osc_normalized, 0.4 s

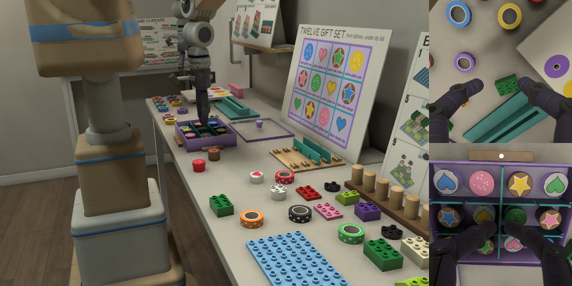R 267 -50 59, 0 0 -100, 1 100 0, 8, tips 0 -13 146, 0 12 146. L 308 328 121, 0 0 -100, 66 75 0, 38, tips 0 27 146, 0 -27 147. Base. Camera 34 -1100 363, 23 92 -33, 96 -26 -5

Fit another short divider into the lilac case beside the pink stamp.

[-0.002, 0.000, 0.036, 0.000, 0.000, 0.000, 0.87, 0.000, 0.000, 0.000, 0.000, 0.000, 0.000, 0.000, 0.000, 0.000, 0.000, 0.000, 0.000, 0.40, 0.000, 0.000, 0.000, 0.000, 0.000, 0.000, 0.000, 0.000, 0.000]
